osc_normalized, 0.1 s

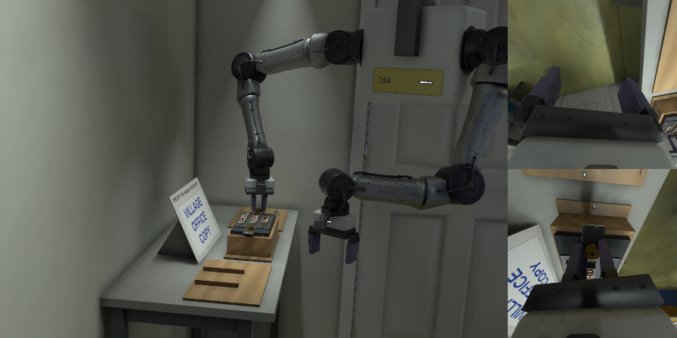R 122 -484 101, 0 -1 -100, -71 71 0, 22. L 449 -2 139, 0 0 -100, 0 -100 0, 94. Base. Camera 1644 666 612, -78 -60 -19, -62 79 3

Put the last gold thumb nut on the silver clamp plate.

[-0.004, -0.003, 0.001, 0.000, 0.000, 0.000, 1.00, 0.000, 0.000, 0.000, 0.000, 0.000, 0.000, -1.00, 0.000, 0.000, 0.000]
